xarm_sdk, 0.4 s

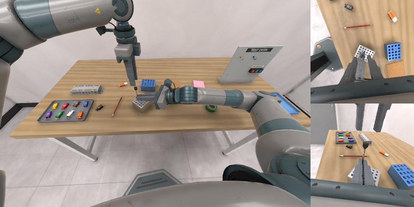R 537 -1 85, 46 81 -37, 87 -49 0, 4. L 543 12 196, 1 0 -100, 96 -27 1, 34. Camera 132 -15 493, 64 -12 -76, -18 -98 0
right.set_servo_cartesian([536.5, -0.9, 84.5, -179.8, -68.5, 60.3])
right.set_gripper_position(25)
left.set_servo_cartesian([542.8, 12.2, 196.5, 179.7, -0.2, 74.6])
left.set_gripper_position(226)

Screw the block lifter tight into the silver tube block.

right.set_servo_cartesian([536.8, -0.8, 79.4, -179.2, -68.1, 59.7])
right.set_gripper_position(0)
left.set_servo_cartesian([543.0, 11.1, 159.7, 180.3, 0.3, 81.4])
